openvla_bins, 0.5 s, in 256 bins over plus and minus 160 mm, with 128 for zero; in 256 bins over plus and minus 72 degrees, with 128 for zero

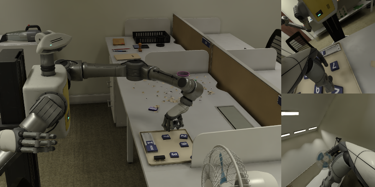R -290 134 1148, 91 3 42, 42 4 -91, 104, tips 9 -10 133, 25 112 135, 7 113 135, -11 113 131. L 163 182 1837, 5 91 41, 90 -22 37, 20, tips 16 -25 123, 17 -76 124, 7 -47 80, -10 -43 71. Base. Camera 920, 1 -92 -38

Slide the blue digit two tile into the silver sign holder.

128 128 128 128 128 128 255 128 128 128 128 128 128 128 128 128 128 128 128 158 126 142 126 115 127 49 128 128 128 128 128 128 128 128 128 128 128 128 128 128 128
